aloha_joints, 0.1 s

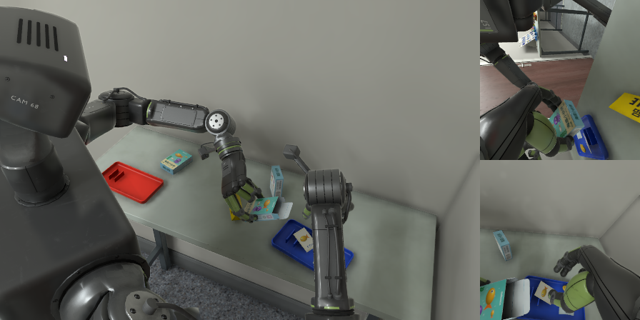R joints 50 26 -40 108 43 -90 54, 512 -66 132, -8 31 -95, 99 8 -6, 32, tips 15 24 124, 24 70 125, 6 71 125, -10 40 66, -22 39 59. L joints 60 47 -69 105 119 -57 -124, 423 40 98, 42 -63 -65, 84 55 1, 51, tips 15 -14 124, 23 -80 126, 6 -79 125, -10 -43 56, -22 -42 51. Torso joints 379. Base. Camera 40 -445 773, 43 63 -65, 83 -56 1
[1.050, 0.818, -1.210, 1.835, 2.068, -0.988, -2.170, 0.53, 0.015, -0.014, 0.124, 0.023, -0.080, 0.126, 0.006, -0.079, 0.125, -0.010, -0.043, 0.056, -0.022, -0.042, 0.051, 0.875, 0.455, -0.707, 1.893, 0.748, -1.570, 0.937, 0.33, 0.015, 0.024, 0.124, 0.024, 0.070, 0.125, 0.006, 0.071, 0.125, -0.010, 0.040, 0.066, -0.022, 0.039, 0.059, 0.379, 0.000, 0.000, 0.000]

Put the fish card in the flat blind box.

[1.050, 0.818, -1.210, 1.835, 2.068, -0.988, -2.170, 0.38, 0.016, -0.030, 0.122, 0.022, -0.073, 0.125, 0.006, -0.070, 0.124, -0.010, -0.043, 0.056, -0.022, -0.042, 0.051, 0.798, 0.465, -0.736, 1.880, 0.682, -1.490, 0.930, 0.33, 0.015, 0.024, 0.124, 0.024, 0.070, 0.125, 0.006, 0.071, 0.125, -0.010, 0.040, 0.066, -0.021, 0.039, 0.059, 0.379, 0.000, 0.000, 0.000]
